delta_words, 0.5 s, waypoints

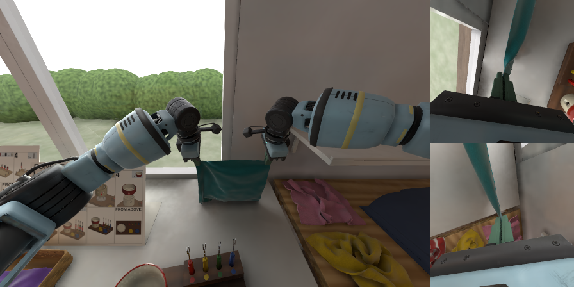R 194 309 436, 8 94 32, -1 -32 95, 2. L -66 309 431, 9 95 31, 3 31 -95, 2. Base. Head 0 29. Camera 576, 0 48 88, 100 0 0

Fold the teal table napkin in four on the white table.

R down 20 near 50 tipaway 2 close 1 L down 20 near 50 tipnear 3 close 2 B500500500 E501500
